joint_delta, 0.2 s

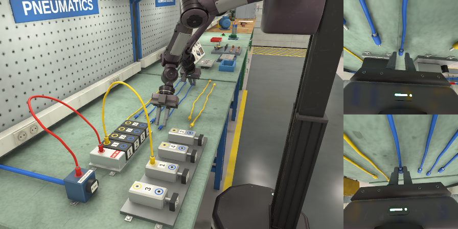R joints 75 11 -132 59 -74 -11 -118, 481 -288 30, -3 -58 -81, 100 -6 0, 12. L joints 74 4 -135 56 -74 -8 -117, 484 251 26, -1 59 -81, -100 -2 0, 22. Torso joints 921. Base. Camera 146 1109 510, 29 -85 -43, -95 -32 0

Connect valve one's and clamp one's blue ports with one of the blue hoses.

R497498499496501500499488 L470498516464504479480500 T502 B500500500
